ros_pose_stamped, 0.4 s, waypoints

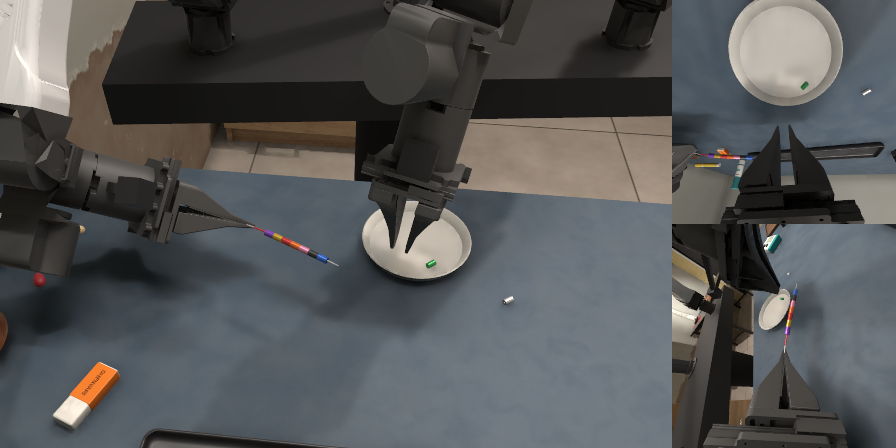R 443 -229 71, -15 86 -49, 64 -29 -71, 0. L 462 -70 63, 39 -25 -89, 38 92 -9, 12. Camera 913 -154 525, -72 3 -70, 3 100 1
right_pose: {position: {x: 0.4429, y: -0.2287, z: 0.0711}, orientation: {x: -0.796, y: -0.336, z: -0.111, w: 0.491}}
right_gripper: {position: 0.0000}
left_pose: {position: {x: 0.4623, y: -0.0698, z: 0.0632}, orientation: {x: 0.177, y: 0.955, z: -0.089, w: 0.222}}
left_gripper: {position: 0.0120}

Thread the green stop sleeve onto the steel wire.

right_pose: {position: {x: 0.4431, y: -0.2287, z: 0.0709}, orientation: {x: -0.796, y: -0.335, z: -0.111, w: 0.491}}
left_pose: {position: {x: 0.4518, y: -0.0428, z: 0.0456}, orientation: {x: 0.399, y: 0.902, z: -0.067, w: 0.150}}
